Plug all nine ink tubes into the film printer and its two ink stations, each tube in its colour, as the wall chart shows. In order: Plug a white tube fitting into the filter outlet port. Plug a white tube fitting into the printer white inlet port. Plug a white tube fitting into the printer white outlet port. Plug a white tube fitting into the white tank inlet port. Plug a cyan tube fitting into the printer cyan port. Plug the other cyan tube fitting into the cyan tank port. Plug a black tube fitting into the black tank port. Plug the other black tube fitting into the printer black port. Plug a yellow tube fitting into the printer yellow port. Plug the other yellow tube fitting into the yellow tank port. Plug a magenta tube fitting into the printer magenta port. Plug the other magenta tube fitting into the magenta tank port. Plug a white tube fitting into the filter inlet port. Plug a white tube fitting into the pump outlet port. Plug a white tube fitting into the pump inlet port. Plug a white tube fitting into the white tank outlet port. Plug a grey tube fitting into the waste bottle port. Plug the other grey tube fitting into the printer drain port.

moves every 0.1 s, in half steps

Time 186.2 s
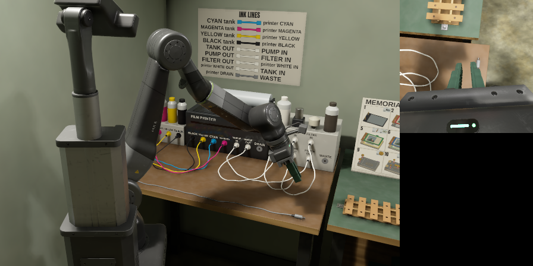C522 R579655533548587488475501403016e478548523

R498592452499530499500
R498590463500524500500
R497570476500514500500
R498546490500506500500
R498520496
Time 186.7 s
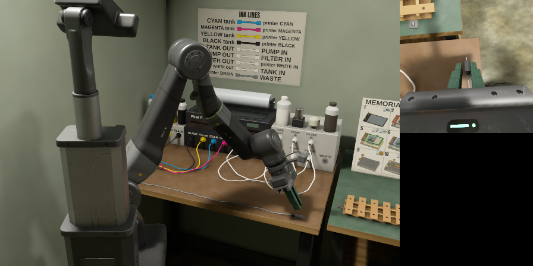C522 R579674526546587480461500408016e492555526

hold
R497498500
hold
R499500501
R500508500
R499518499
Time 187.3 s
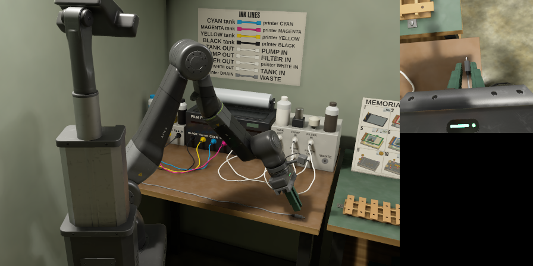C522 R579675526546587481461500408016e493555526

R499524499
R500526500
R500522500
R497518500
R497510500
